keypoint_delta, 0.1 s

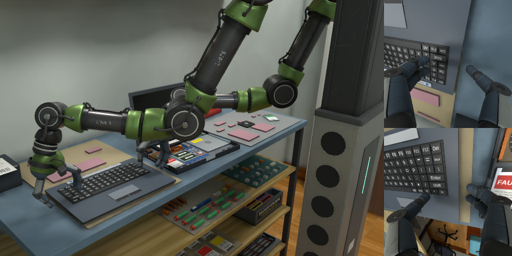R -129 548 1090, -22 95 -22, 66 31 68, 70, tips 0 -44 146, 12 43 147, -12 43 147. L -355 549 894, 22 95 22, -67 31 -68, 69, tips 0 44 144, 12 -43 145, -12 -43 145. Base. Camera 1441, 1 36 93, 100 -2 0

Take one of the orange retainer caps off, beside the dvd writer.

R499478499504502504496498496t500504500i500496500m500496500 L503478503502498503497503495t500497495i500504494m500504494 B500500500
